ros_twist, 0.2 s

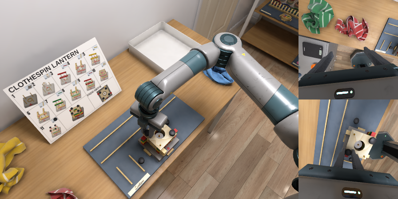R 565 -244 115, 0 0 -100, -98 22 0, 26. L 678 244 304, 0 0 -100, 0 -100 0, 128. Base. Camera 444 99 898, 18 -52 -83, -93 -37 3

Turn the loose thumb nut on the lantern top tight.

right_twist: {linear: {x: 0.000, y: 0.000, z: 0.000}, angular: {x: 0.00, y: 0.00, z: 0.00}}
right_gripper: {position: 0.000}
left_twist: {linear: {x: 0.000, y: 0.000, z: 0.000}, angular: {x: 0.00, y: 0.00, z: 0.00}}
left_gripper: {position: 0.128}
cmd_vel: {linear: {x: 0.000, y: 0.000}, angular: {z: 0.00}}
